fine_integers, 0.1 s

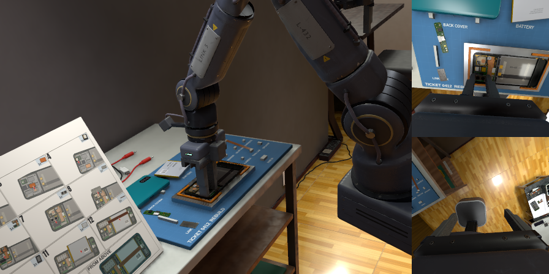R 439 -182 265, 0 0 -100, 0 -100 0, 110. L 355 389 43, 0 0 -100, 40 -92 0, 23. Base. Camera -434 877 557, 78 -49 -39, -57 -82 -10
43858,-18164,26501,31405,2,-32,11000,35488,38946,4280,-30727,-6353,-31,2328,0,0,0

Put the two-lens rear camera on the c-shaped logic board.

43868,-18144,26499,31401,1,-47,11000,35496,38960,4306,-30812,-6371,-45,3828,1,0,0
